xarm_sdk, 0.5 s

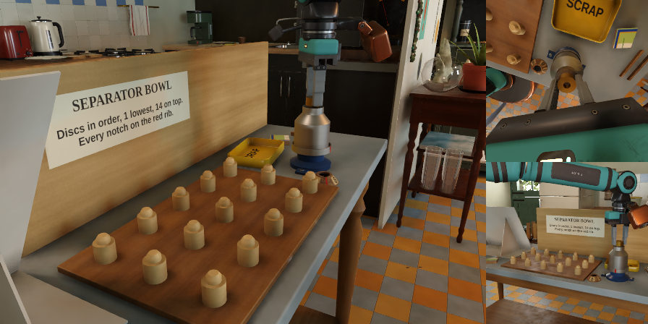R 365 -554 151, 0 0 -100, 35 -93 0, 32. Camera 334 259 306, 21 -91 -35, -98 -22 -1
arm.set_servo_cartesian([364.8, -554.2, 151.4, 179.9, 0.1, 20.8])
arm.set_gripper_position(249)

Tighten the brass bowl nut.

arm.set_servo_cartesian([364.9, -554.5, 151.0, 179.9, -0.4, -41.4])
arm.set_gripper_position(173)
